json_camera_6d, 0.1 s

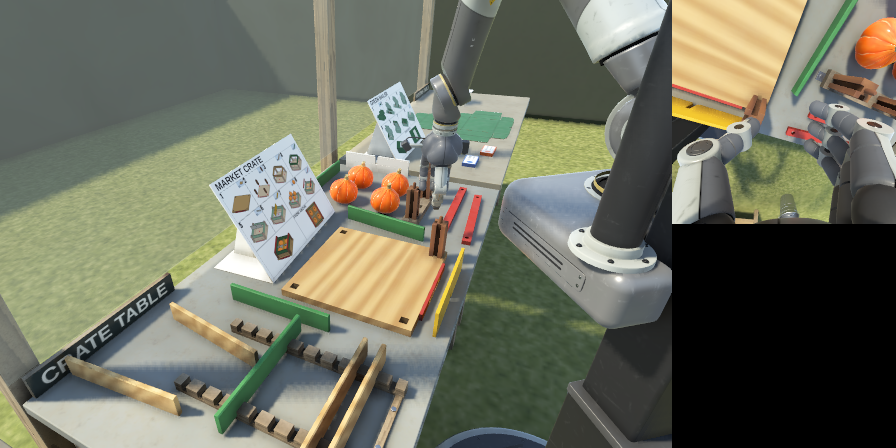R 270 -87 1103, 2 80 59, 11 -59 80, 65, tips 0 -45 176, 30 41 178, 0 44 179, -30 42 178. Base. Camera 677, -2 -86 -51
{"arm": {"position": [0.270, -0.087, 1.103], "rotation": [-0.993, -0.052, 0.103, 0.114, -0.592, 0.798], "gripper": 0.065, "thumb": [0.000, -0.045, 0.176], "index": [0.030, 0.041, 0.178], "middle": [0.000, 0.044, 0.179], "ring": [-0.030, 0.042, 0.178]}, "base": [0.000, 0.000, 0.000]}

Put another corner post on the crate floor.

{"arm": {"position": [0.265, -0.108, 1.138], "rotation": [-0.975, 0.121, -0.187, -0.223, -0.567, 0.793], "gripper": 0.067, "thumb": [0.000, -0.046, 0.176], "index": [0.030, 0.043, 0.178], "middle": [0.000, 0.044, 0.179], "ring": [-0.030, 0.043, 0.178]}, "base": [0.000, 0.000, 0.000]}
